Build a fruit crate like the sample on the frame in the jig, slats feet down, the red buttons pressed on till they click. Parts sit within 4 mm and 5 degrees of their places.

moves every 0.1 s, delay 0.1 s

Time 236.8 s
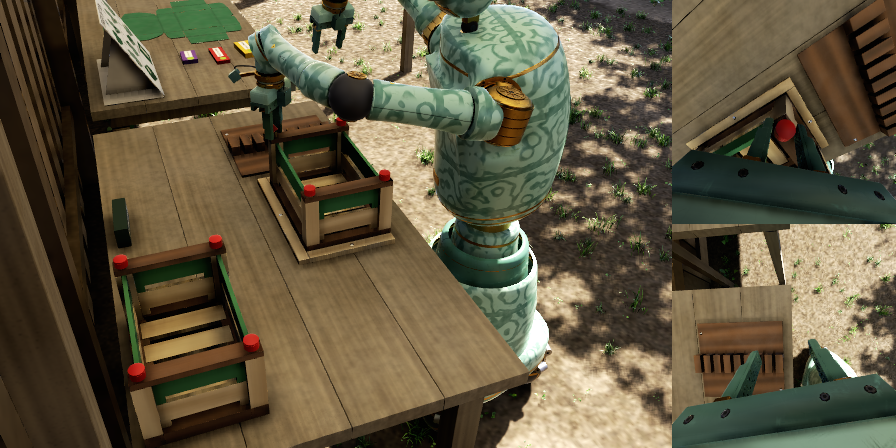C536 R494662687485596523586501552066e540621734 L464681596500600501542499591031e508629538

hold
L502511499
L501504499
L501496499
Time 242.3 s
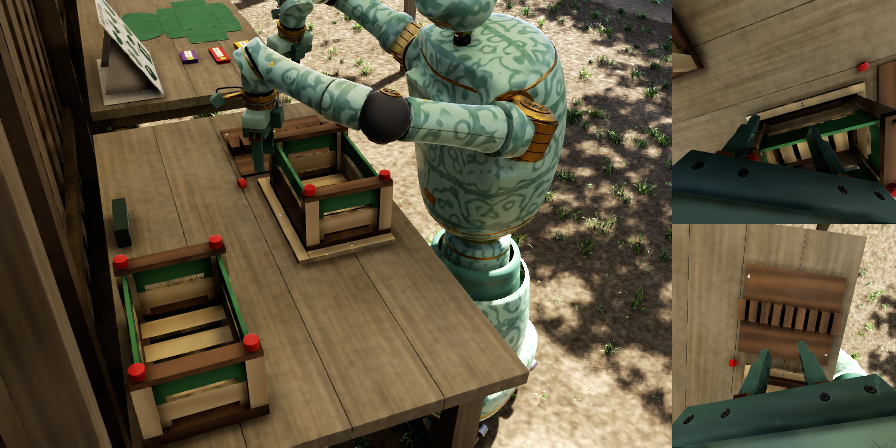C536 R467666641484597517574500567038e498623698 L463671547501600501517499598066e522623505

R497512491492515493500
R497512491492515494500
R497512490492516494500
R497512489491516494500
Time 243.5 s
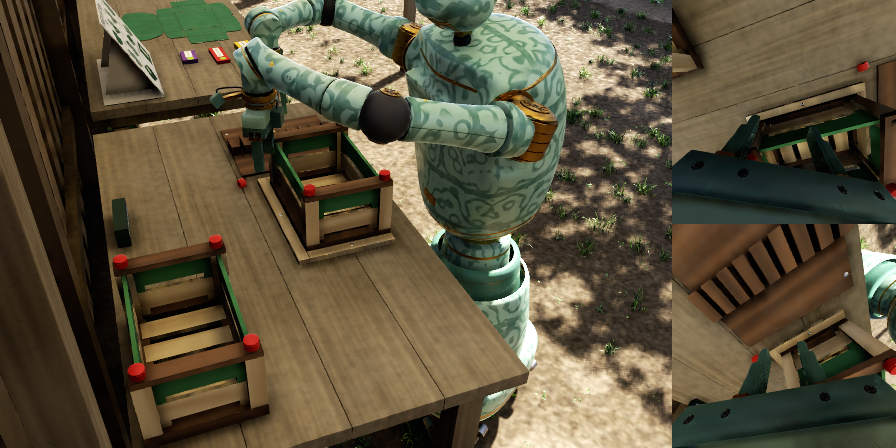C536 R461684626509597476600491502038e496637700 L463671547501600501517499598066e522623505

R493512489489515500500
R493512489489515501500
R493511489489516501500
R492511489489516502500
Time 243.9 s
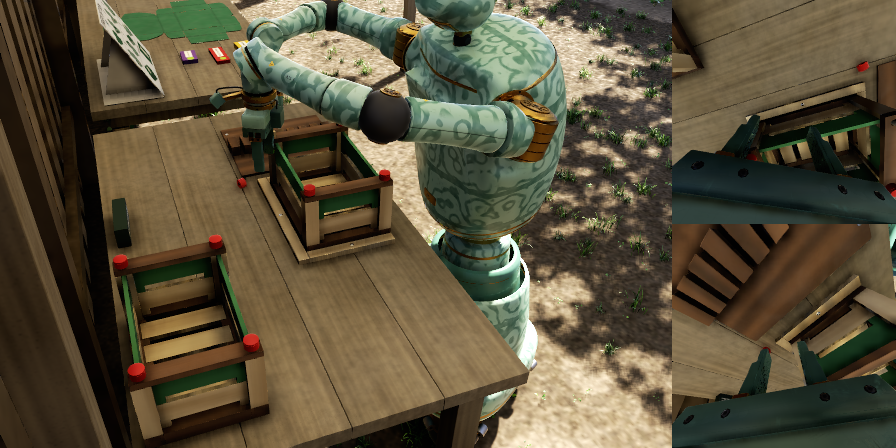C536 R458689621502592460598489481038e498642703 L463671548501600501517499598066e522623505

R492511490490515503500
R492511490490515503500
R491511490490516504500
R490512490490516505500
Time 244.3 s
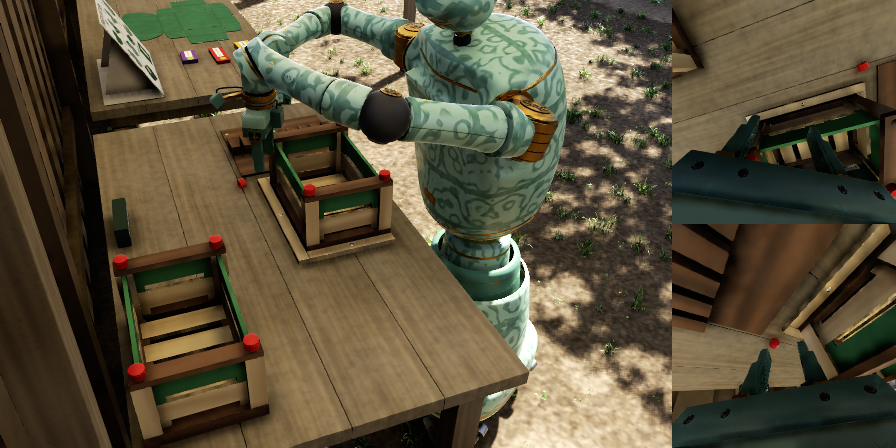C536 R455694617489584447591487461038e502645705 L463671548501600501517499598066e522623505

R490512489490515505500
R489513489491515506500
R489514488492514506500
R490513487495509504500e492504494
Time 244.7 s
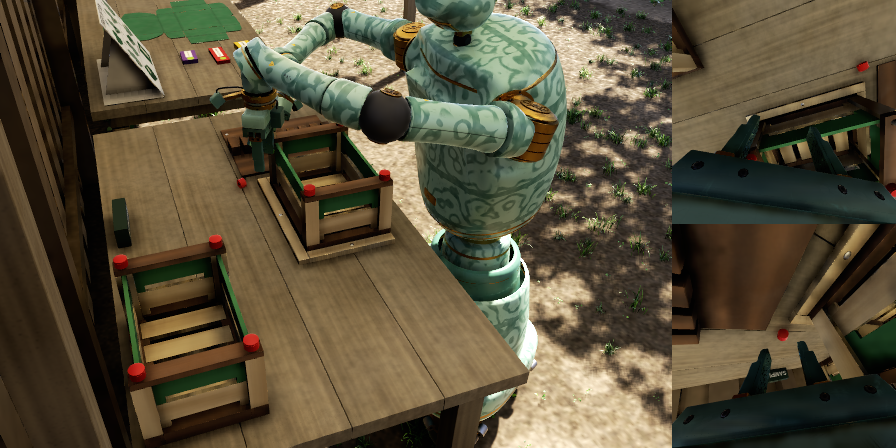C536 R450700612470574440581487442038e503648706 L463671548501600501517499598066e522623505

R492513487497504502500
R494509491
R497506495500501501500
R499502498
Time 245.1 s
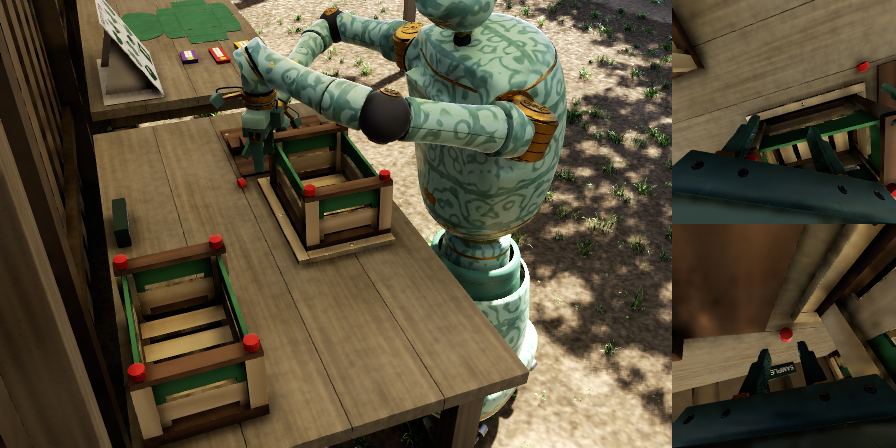C536 R446705607462570439576486437038e499650703 L463671547501600501517499598066e522623505

hold
hold
R499504494500499500500
R496510488500498500500
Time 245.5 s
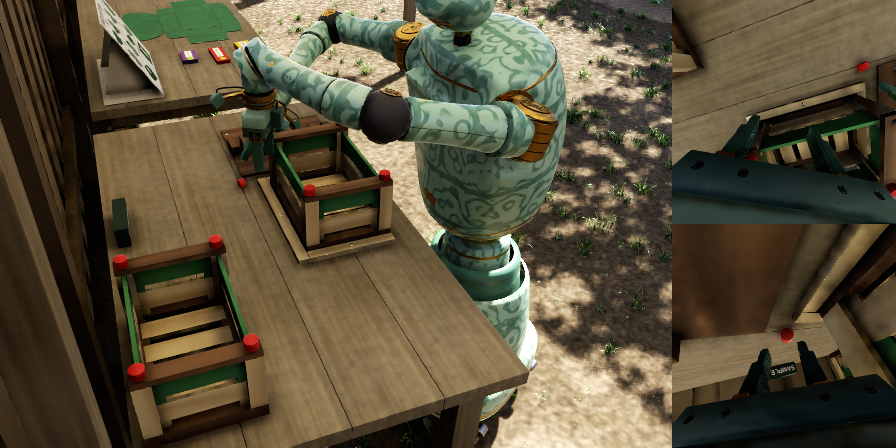C536 R446706606462570439576487436038e499651703 L463671548501600501517499598066e522623505

R493515484500498500500
R492516483500498500500
R493514486
R495510489
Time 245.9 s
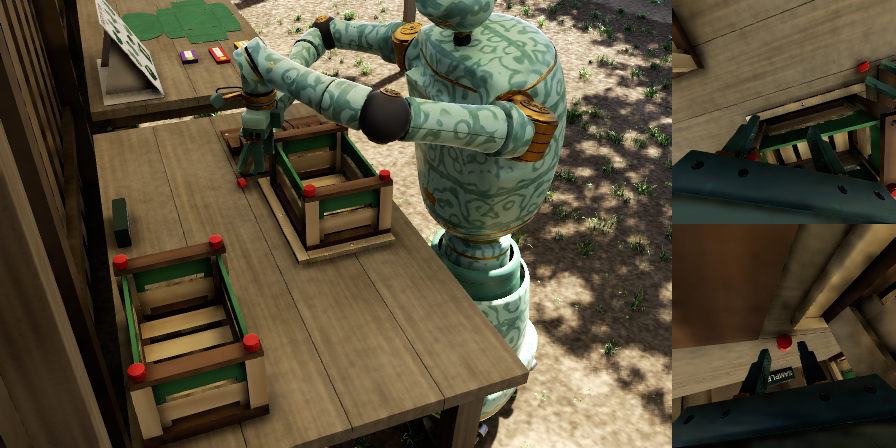C536 R443712600464570438578486439038e493654697 L463671547501600501517499598066e522623505

R497507493
R498504496
hold
hold
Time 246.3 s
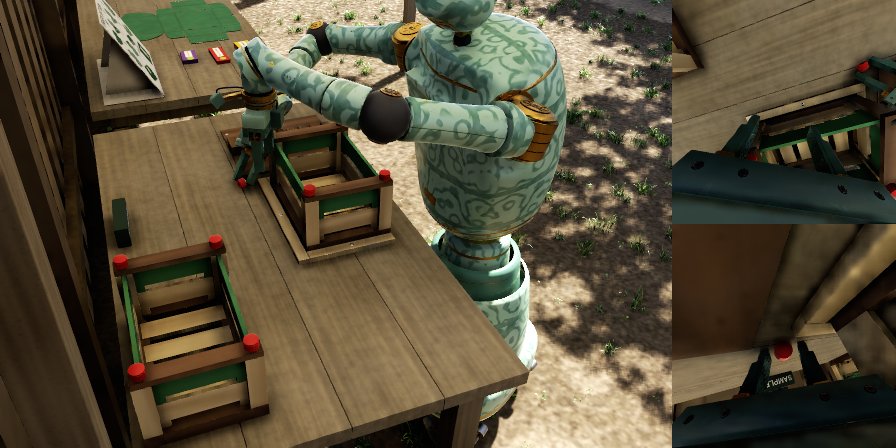C536 R441716597464570438578486439038e491656693 L463671548501600501517499598066e522623505

R501499500500500500462
hold
hold
hold
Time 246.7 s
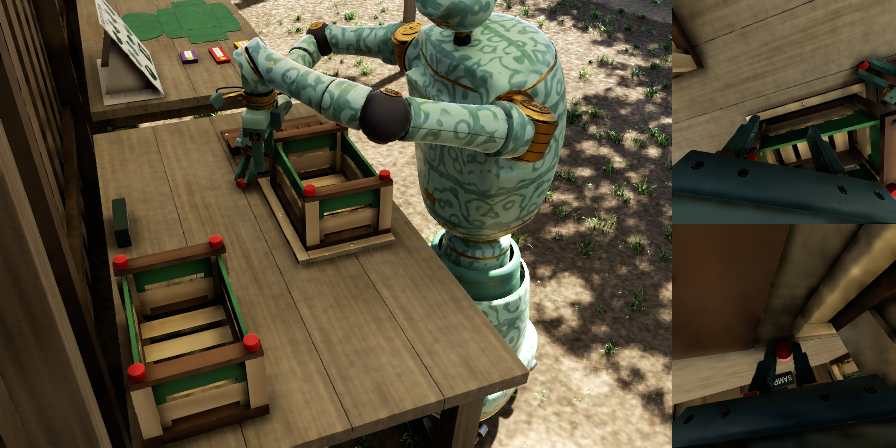C536 R441716597464570438578486439023e491656693 L463671548501600501517499598066e522623505

R500498501
R500491501
R498483501501499500500
R488480505502499502500
R475482511504500504500
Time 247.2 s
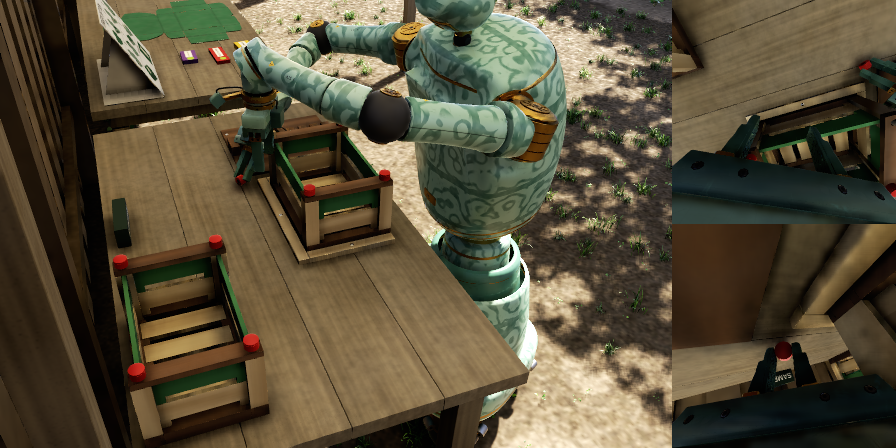C536 R441712597464570438578487439023e491655694 L463671548501600501517499598066e522623505

R466487514504500506500
R462491515505500506500e494491494
R468494513504500505500
R478495509502501504500
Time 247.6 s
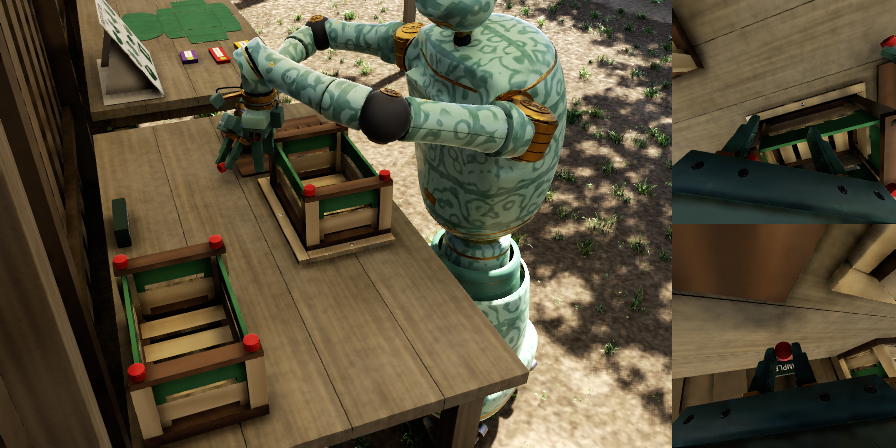C536 R427707602459571443579496439023e489651692 L463671548501600501517499598066e522623505

R487497506
R493498504
R497499501
R499499500
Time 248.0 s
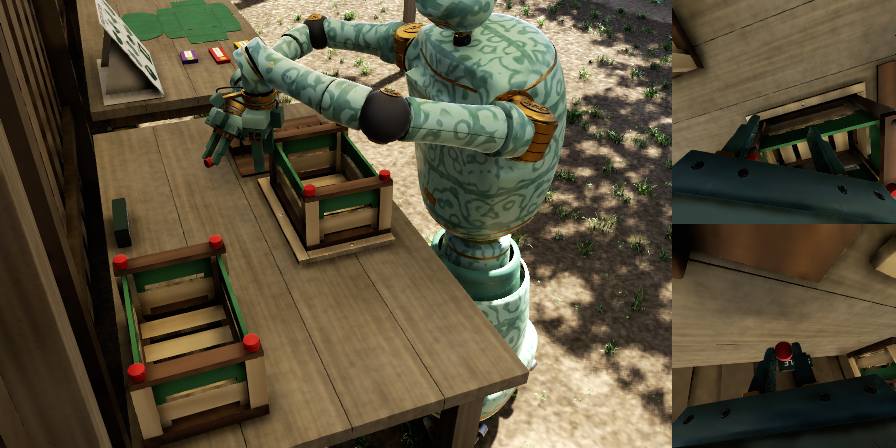C536 R420705605456571444579500438023e488650691 L463671548501600501517499598066e522623505

hold
hold
R501499500509485512500
R501499500518471523500
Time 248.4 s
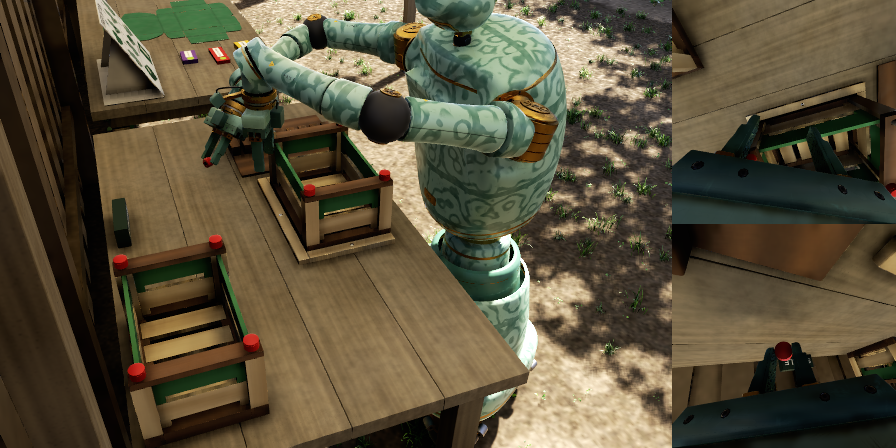C536 R420705605456571444580503440023e488650691 L463671548501600501517499598066e522623505

R501499500521467527500
R501500500521467526500
R500499500521466527500
R500500500521466527500e498491498
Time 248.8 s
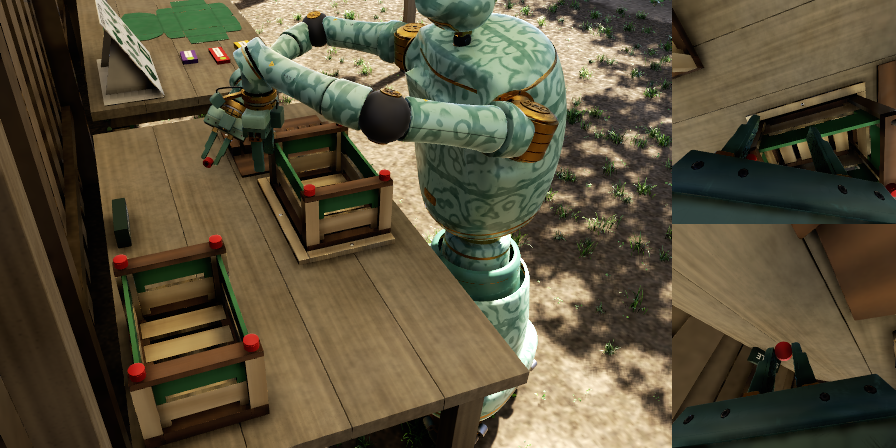C536 R420705605456571445589544485023e488648691 L463671548501600501517499598066e522623505

R501499500521466526500
R501499500521466526500
R501499500521466527500
R501500500521467527500
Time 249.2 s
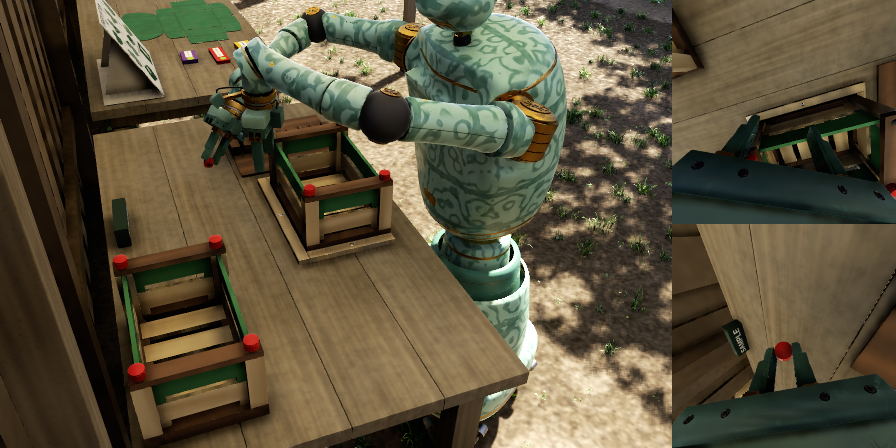C536 R420705605457571444551570549023e487645690 L463671547501600501517499598066e522623505

R500499500521466527500
R500499500521466527500e498491497
R501499500521466527500
R501499500521466527500
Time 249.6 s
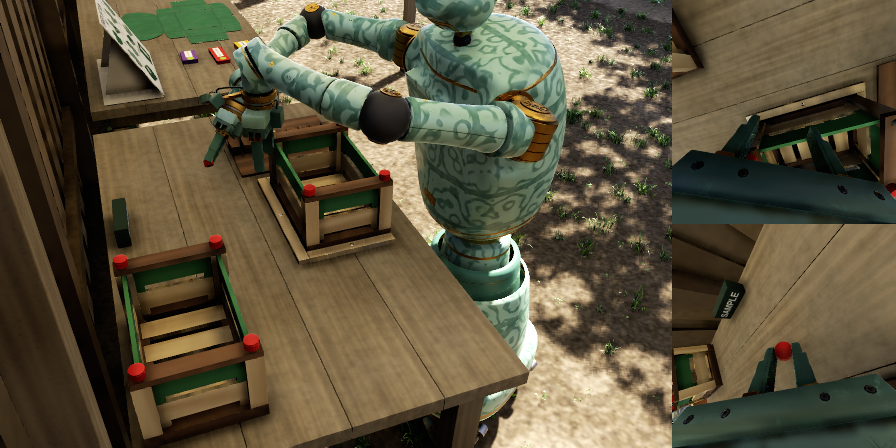C536 R420705605456571444489557581023e487643689 L463671548501600501517499598066e522623505

R501500500521466527500
R501501499520469525500
R503507496516481519500
R505514493511494512500
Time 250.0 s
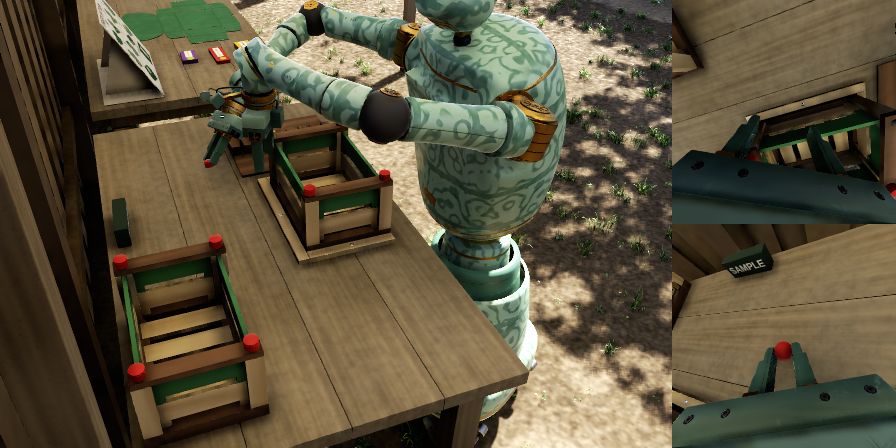C536 R420706605456571445436518575023e486640688 L463671548501600501517499598066e522623505

R506519491509500508500
R506519491507502508500
R504516494
R502511498501500503500
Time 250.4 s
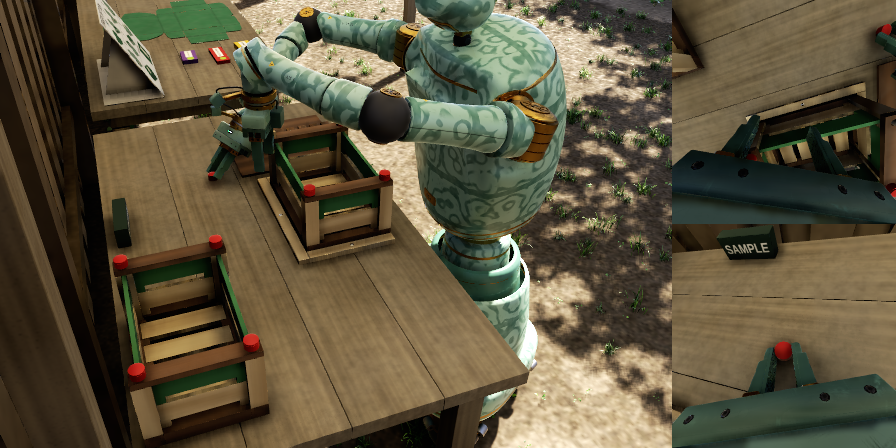C536 R423714601448571453434501575023e484643685 L463671547501600501517499598066e522623505

R501506500
hold
hold
hold
R500501501500500499518
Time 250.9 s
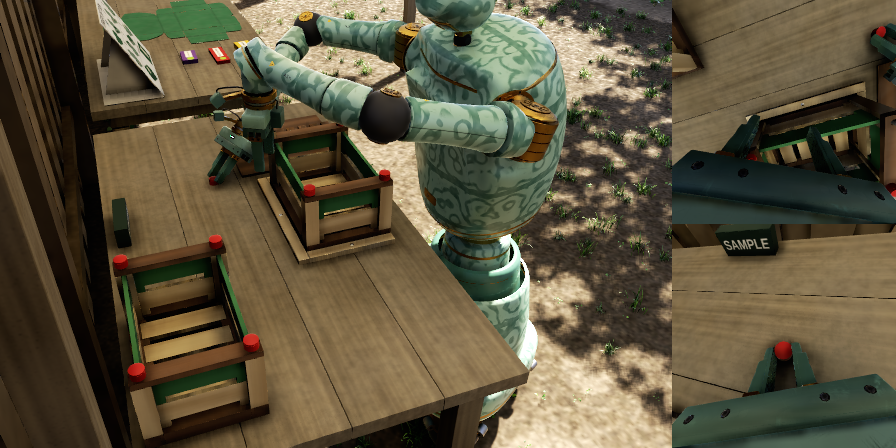C536 R423716601446570453434499575023e483646684 L463671548501600501517499598066e522623505

hold
R500500500
hold
R503495502
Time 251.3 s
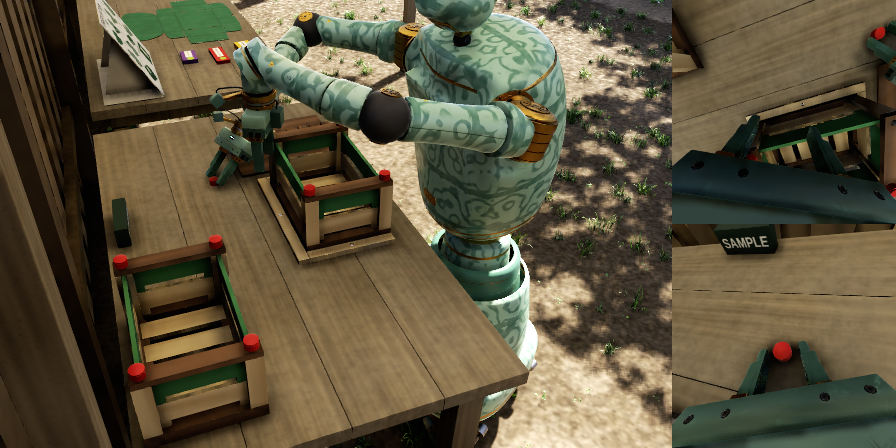C536 R423717601447571453434500575041e483646684 L463671548501600501517499598066e522623505

R508488507
R511482512501502499510
R510480515503506497500
R505482514504510495500
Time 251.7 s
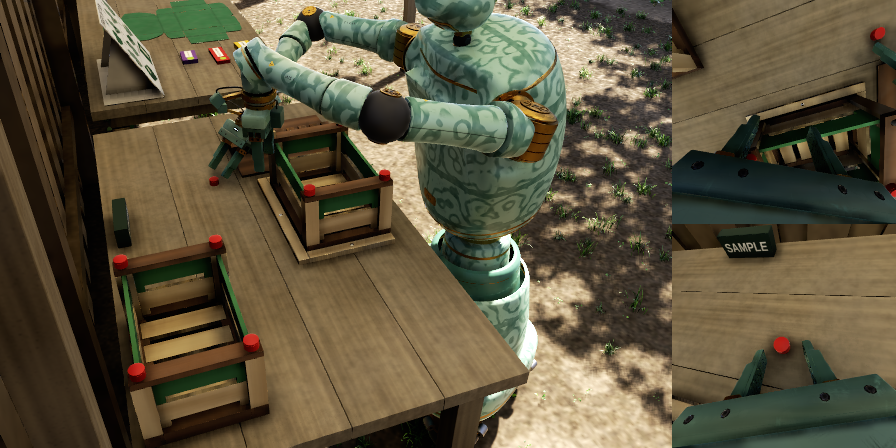C536 R426711605447572455436500577051e485644688 L463671548501600501517499598066e522623505

R499487511505513493500
R494490509506515491500e493482487
R492492508506516490500
R492493507505516490500
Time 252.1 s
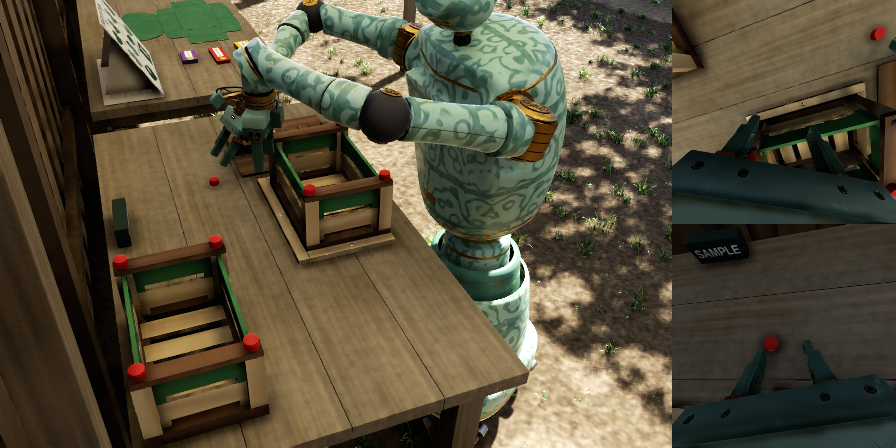C536 R424706610448580472452500588051e485637686 L463671548501600501517499598066e522623505

R492493506504515490500
R491492504503515490500
R491493503503516490500
R491494501503515490500
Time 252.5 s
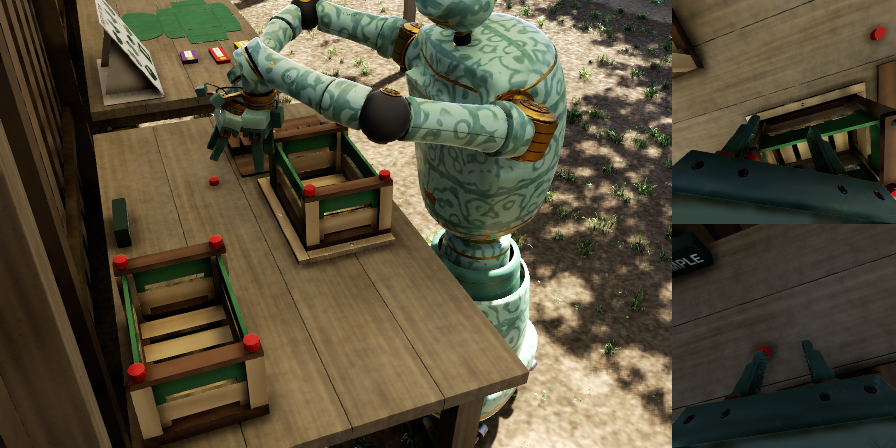C536 R420703612456589488475500597051e481632678 L463671548501600501517499598066e522623505

R491494499502515489500
R493494496501516489500
R496495493501515490500
R499496490500515490500
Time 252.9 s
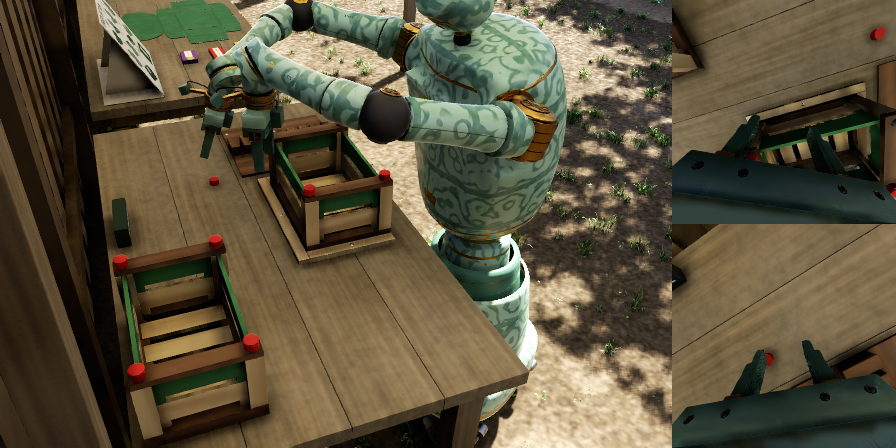C536 R416701611469595500498500600051e477630668 L463671548501600501517499598066e522623505

R503497488499516489500
R506499488499516489500
R508501488498515490500
R510502488497515490500
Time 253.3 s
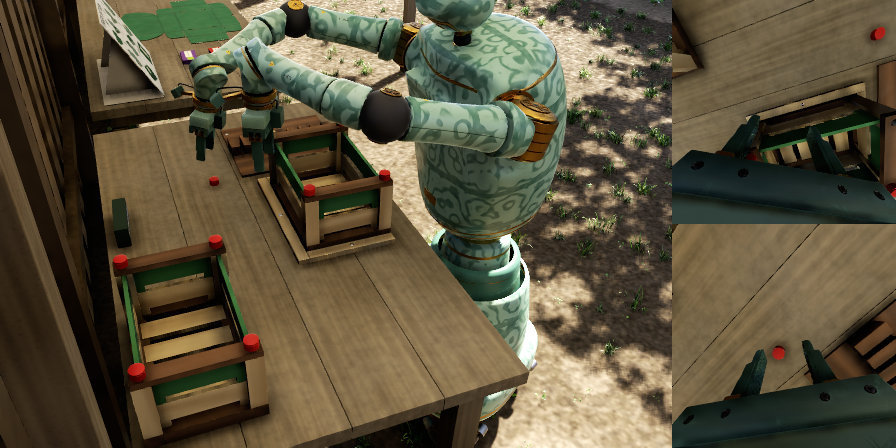C536 R418700606485599504522499598051e475630657 L463671547501600501517499598066e522623505

R511504488497515490500
R509508490498512492500
R505513494499507496500
R502514498499503498500
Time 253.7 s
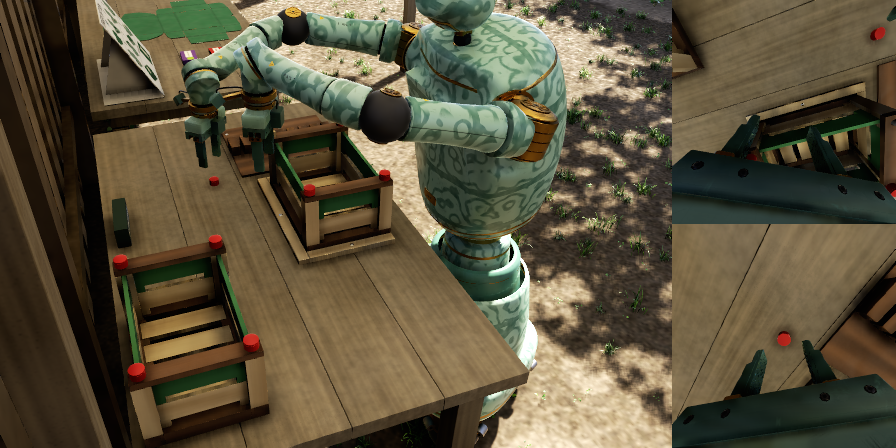C536 R421703602498600502541499591051e474633650 L463671547501600501517499598066e522623505

R501510499
R501506500
hold
hold
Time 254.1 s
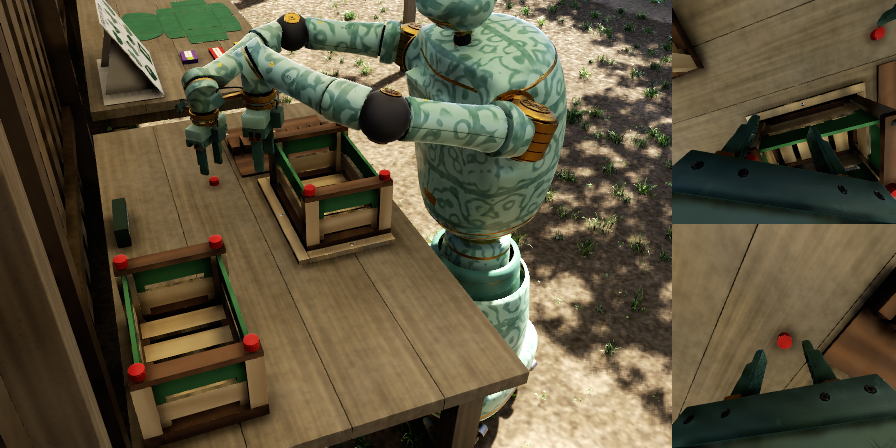C536 R421707602499600501542499591051e473636649 L463671547501600501517499598066e522623505

hold
R501509500
R502519500
R502523500
R501520500
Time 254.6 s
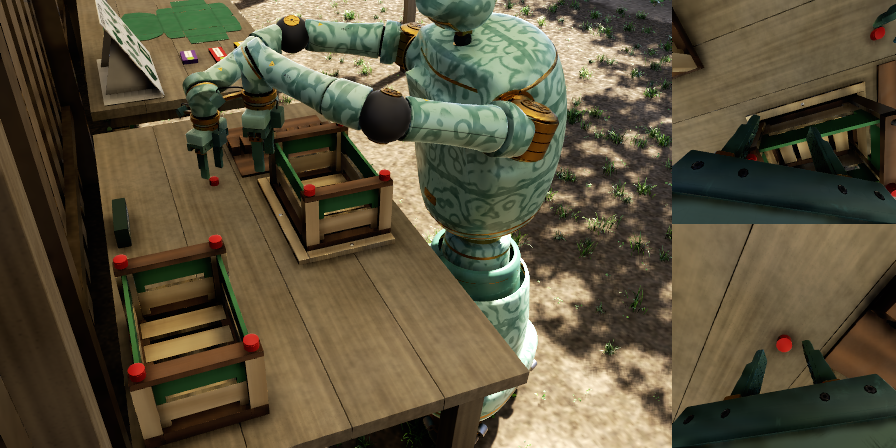C536 R422711602499600501542499591051e473638649 L463671547501600501517499598066e522623505

R501514500
R501508500
hold
R500500500
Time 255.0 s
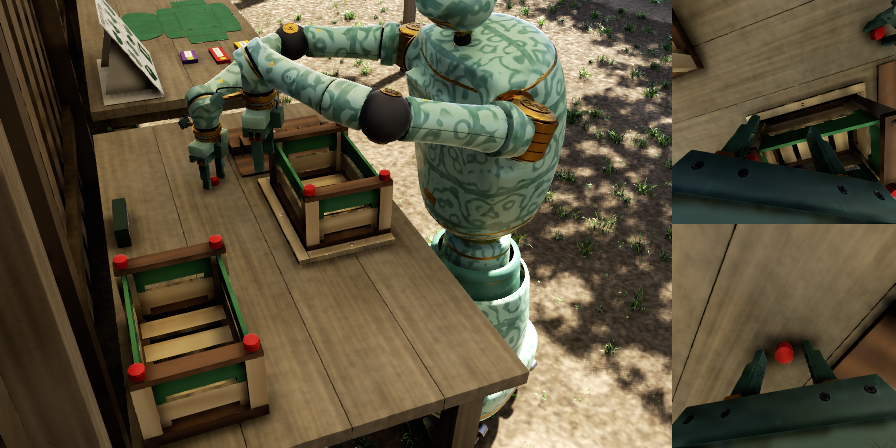C536 R422718601499600501542499591051e473642649 L463671547501600501517499598066e522623505

R500499500500500501460
R501499500500500500460
R501499501500500500464
hold
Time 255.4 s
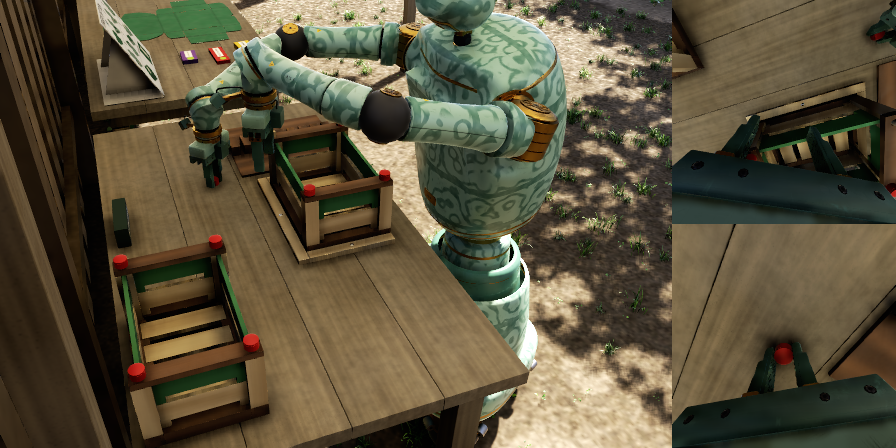C536 R422718601499600501542499591023e473642649 L463671547501600501517499598066e522623505

R500498500
R500490499
R501479499
R503466500
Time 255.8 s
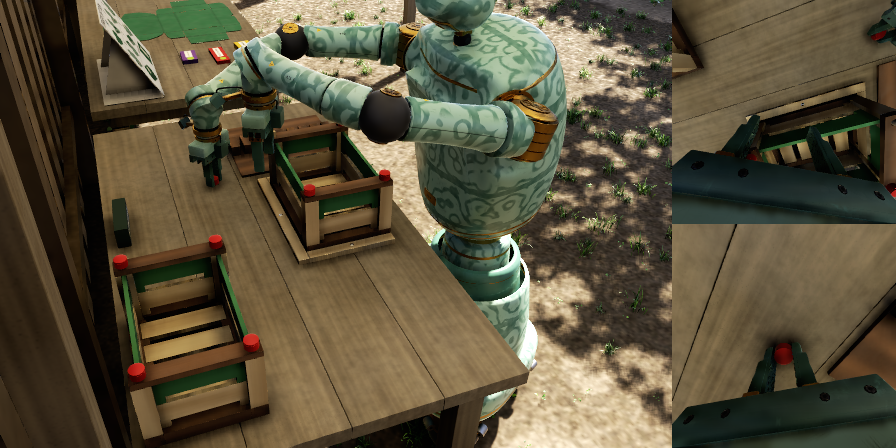C536 R422717601499600501542499591023e473641649 L463671548501600501517499598066e522623505

R506456500
R512451499
R518451498
R524453497
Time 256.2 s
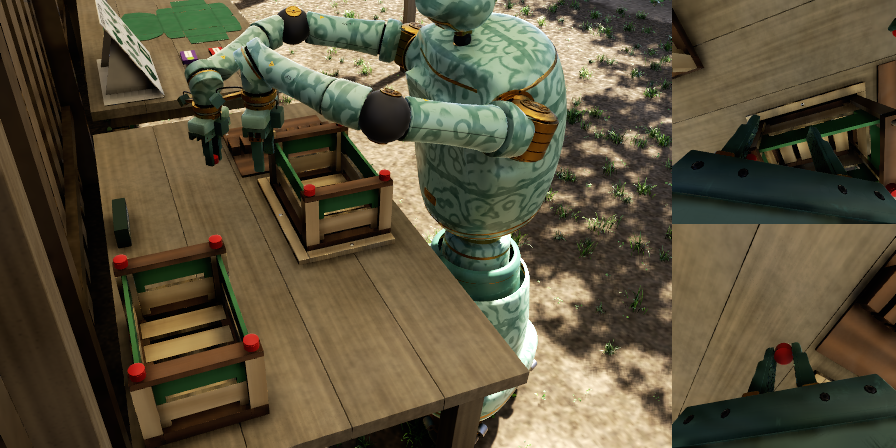C536 R424700601498600501542500591023e474631652 L463671548501600501517499598066e522623505

R529457497
R534460496
R539463496
R543467495
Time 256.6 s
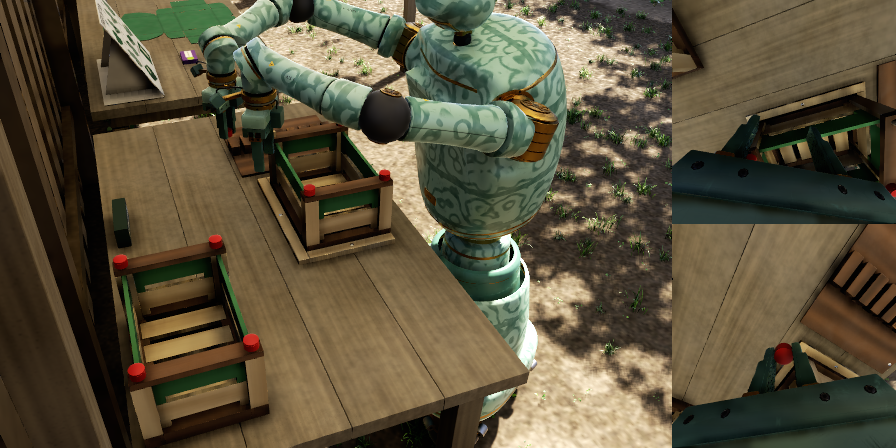C536 R436681599498600501542500591023e478619658 L463671548501600501517499598066e522623505

R543472495
R542480496
R537490497
R524502497
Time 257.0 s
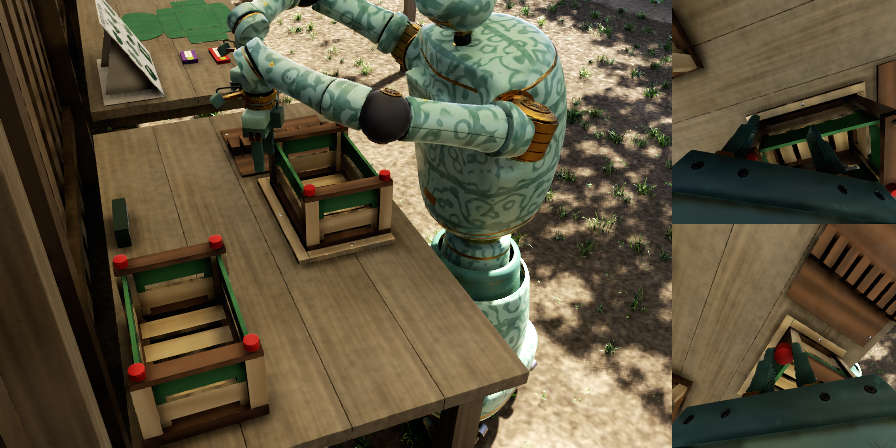C536 R454669597498600501542500591023e482612664 L463671547501600501517499598066e522623505

R512512498
R504512499
R501508500
hold
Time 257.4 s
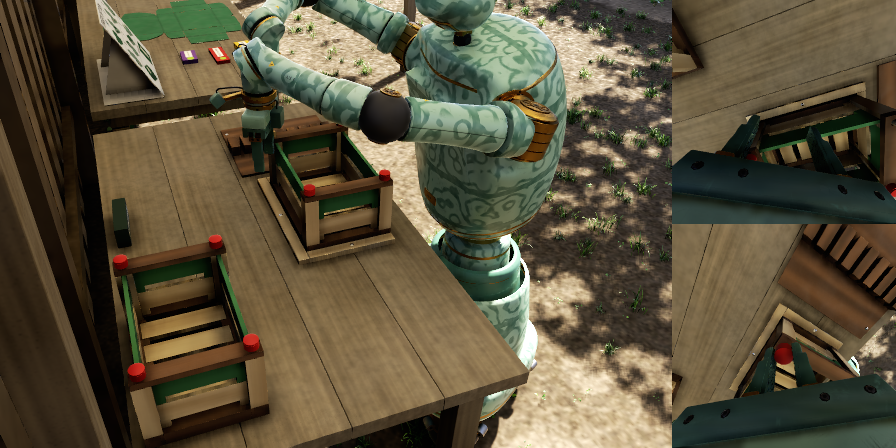C536 R460672596499600501542500591023e482613665 L463671547501600501517499598066e522623505

hold
hold
R504503498
R508507497
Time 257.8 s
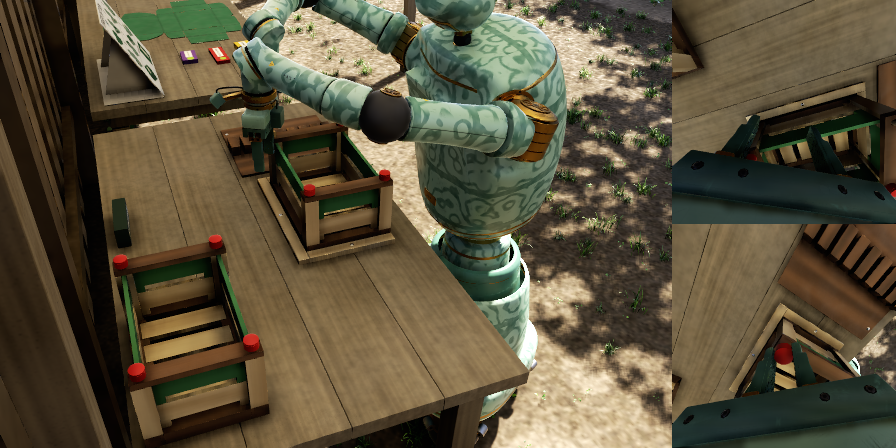C536 R461673596499600500542500591023e482614665 L463671548501600501517499598066e522623505

R508507497
R505505498
R503505499
R502506500
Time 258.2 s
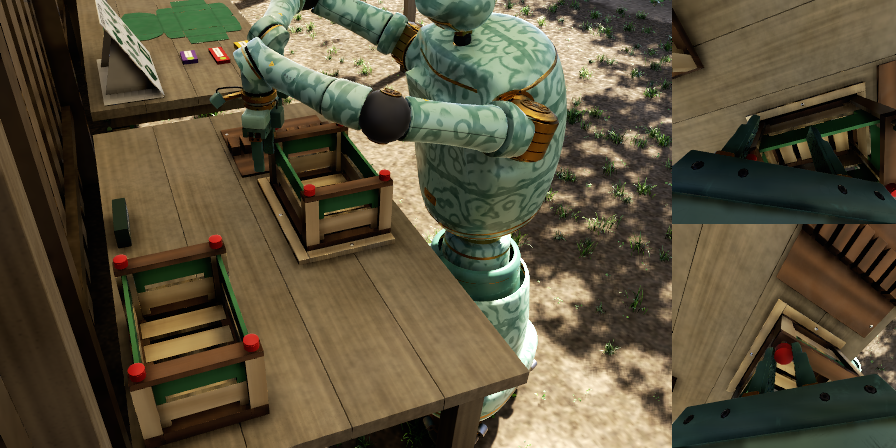C536 R463676595499600500542500591023e481615665 L463671547501600501517499598066e522623505

R501507501
R501507501
R501504500
hold
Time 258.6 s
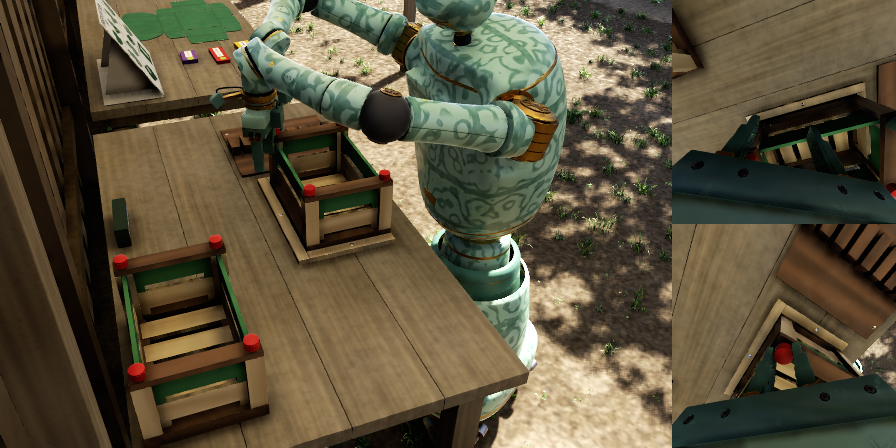C536 R463679595499600500542500591023e480616665 L463671548501600501517499598066e522623505

hold
hold
R500502500
R500504500500501500510
R500503500
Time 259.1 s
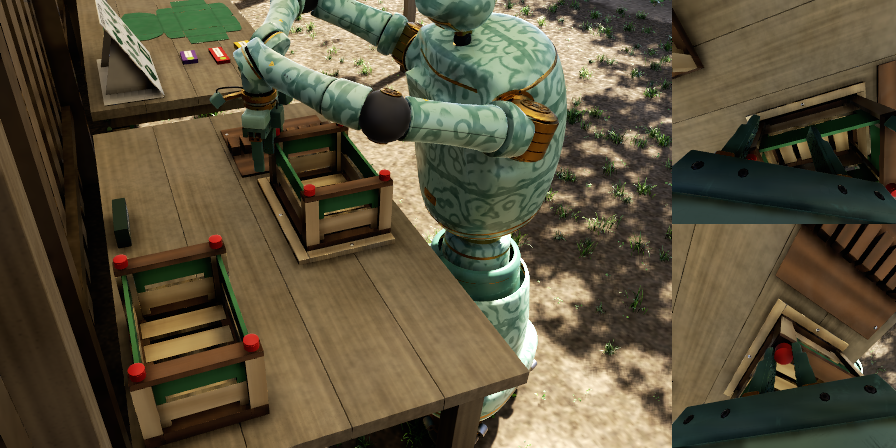C536 R463680595499600500542500591023e480617665 L463671548501600501517499598066e522623505

hold
hold
R501498501
R500491501
R500484501
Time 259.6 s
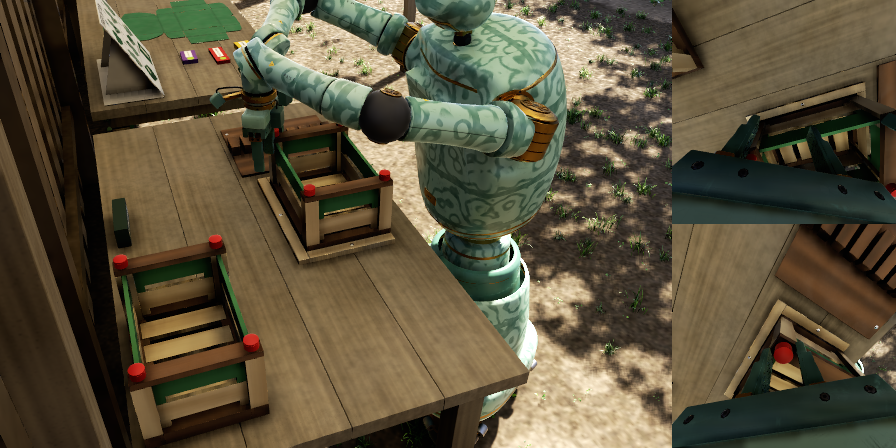C536 R463680595499600501543500590033e480617665 L463671547501600501517499598066e522623505

R500485500
R500491500
R500496500
hold
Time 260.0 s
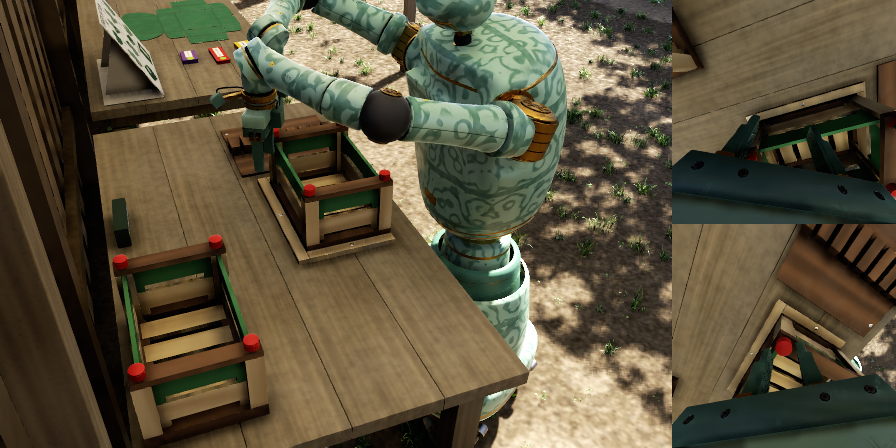C536 R463675595499600500543500590033e481615665 L463671547501600501517499598066e522623505

hold
R501499500500500501467
hold
hold
hold
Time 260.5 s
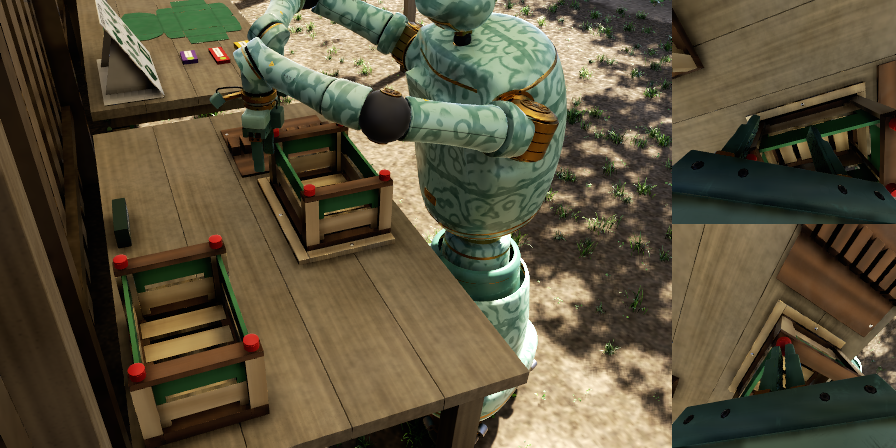C536 R463675595499600500543500590000e481614665 L463671548501600501517499598066e522623505

R501500501
R501503501
R501506500
R500505500
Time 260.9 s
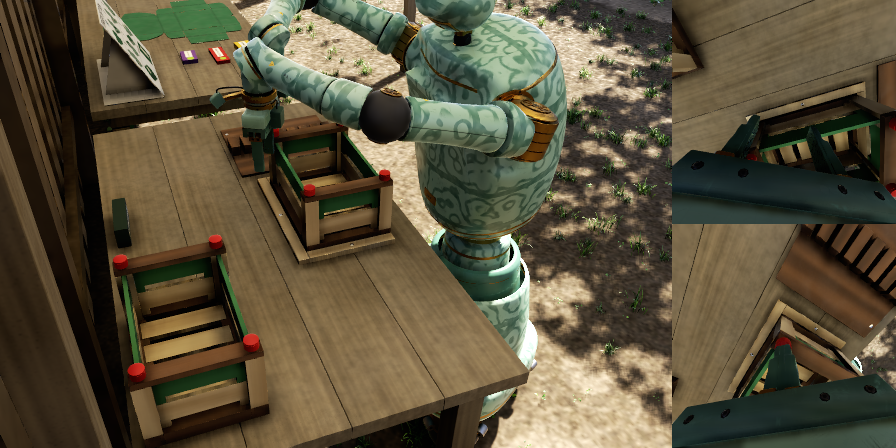C536 R463675595499600500543500590000e481615665 L463671548501600501517499598066e522623505

hold
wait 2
R500506500
R500510500
R500513500
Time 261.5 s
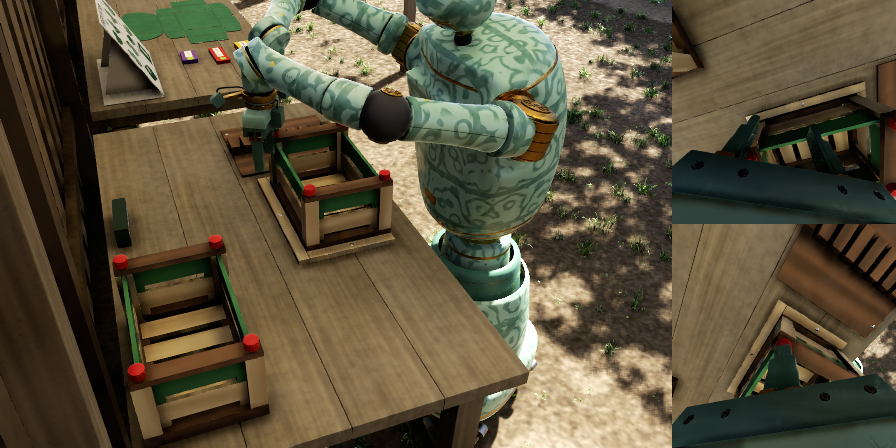C536 R463676595498600500543501590000e481615665 L464670548501600501517499598066e522623505

R500515501
hold
hold
hold
R500504501e501497499
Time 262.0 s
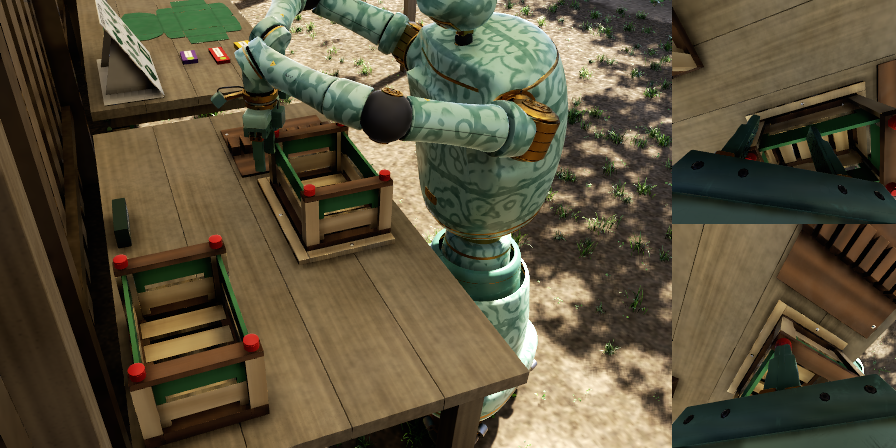C536 R463676595498600500543501590000e481616665 L464671548501600501517499598066e522623505

R501494501501500499540
R502482503500504499540
R504473507500510500540 L503498501500500500522
R505478511500515500540 L512498503
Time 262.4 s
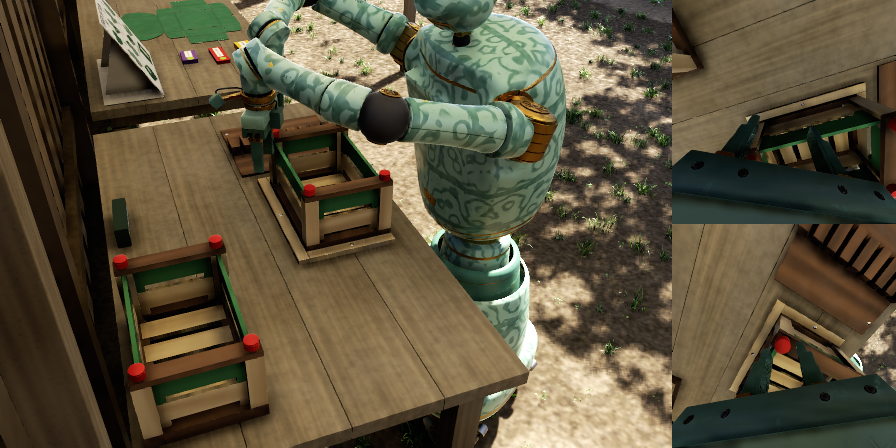C536 R463672596499600500547500588043e482613665 L463671547501600501517499598066e522623505

R504487512500517500540 L521499505
R504492512500518500538 L534498507500500501500
R504493512501519501500 L546496508500499501500
R505494512501519501500 L553495507
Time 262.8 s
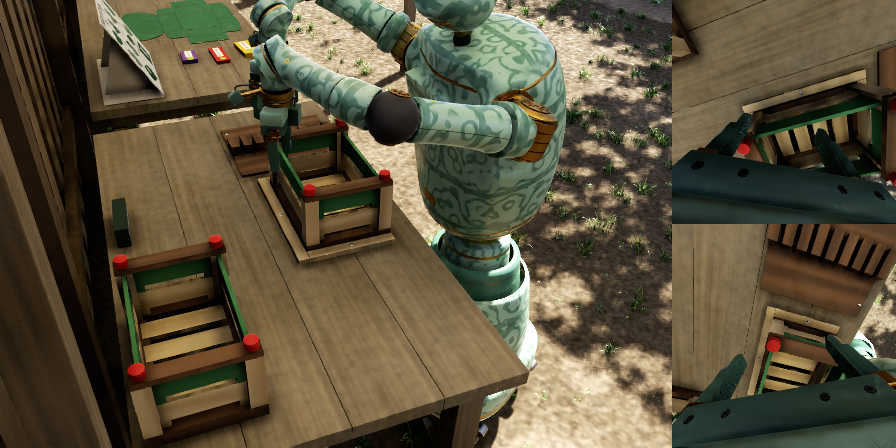C536 R465666601499600501568500573110e485610670 L475670550500600501517499598088e525621499

R505496512500519500500 L555495505500499500500
R504496512500519500500 L555494501500499500500
R504496513501519500500 L554493496501499500500
R505496512501519500500 L554491490501499500500
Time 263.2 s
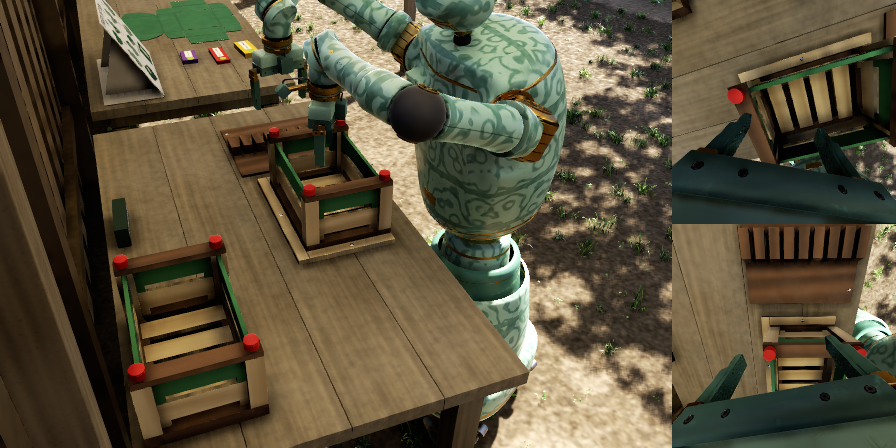C536 R467664606498600501586501551110e487610675 L498668551498600501516499599088e534614489

R505497512501518500500 L552489483500499500500e532490472
R504497513501518500500 L546487473500499500500
R504497513501519500500 L538486464500498499500
R505497513501519500500 L527485455
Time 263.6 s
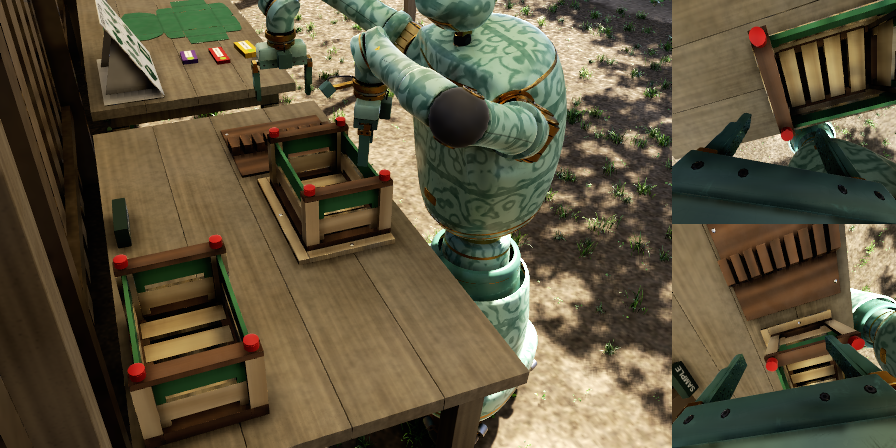C536 R468663612499600503597500525110e489611679 L519663542497600501514499599088e548610477

R505498513500519500500 L517486449500499500500
R504498512501518500500 L507487447
R504498513501519500500 L500488445499499500500
R504498513501519500500 L494490447
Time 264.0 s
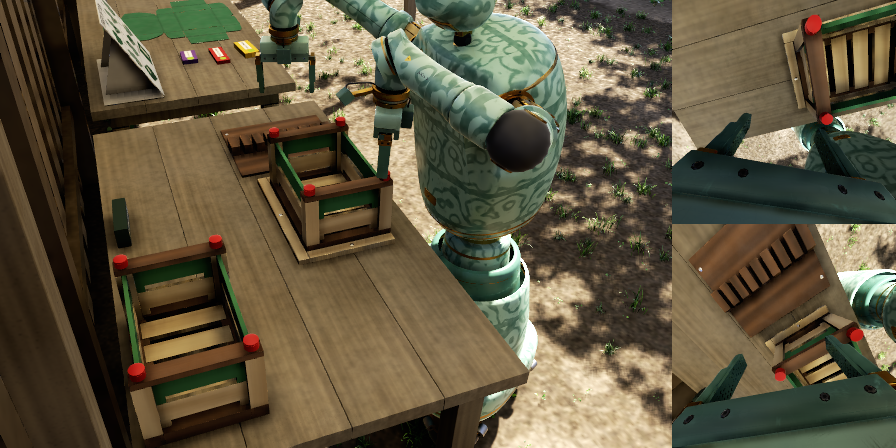C536 R470662617500600503600500496110e491612684 L524657520496600502512499599088e568613463

R504498513500518500500 L491492453499499500500
R504498513501518500500 L492494463
R504498513501519500500 L495496475
R504498513501519500500 L497498487
